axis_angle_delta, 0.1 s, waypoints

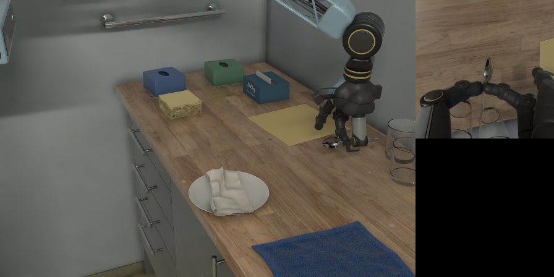R 912 -257 77, 1 10 -99, 12 99 10, 0, tips 0 -15 157, 30 100 174, 0 7 159, -30 100 174. Camera 293 -1194 638, 25 86 -45, 96 -29 -2

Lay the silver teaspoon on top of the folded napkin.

position: -0.6 -0.1 0.1; rotation: 0.11 0.11 0.99 1.8; thumb: 0.0 0.2 -0.1; index: 0.0 0.0 0.0; middle: 0.0 -0.2 -0.2; ring: 0.0 0.0 0.0
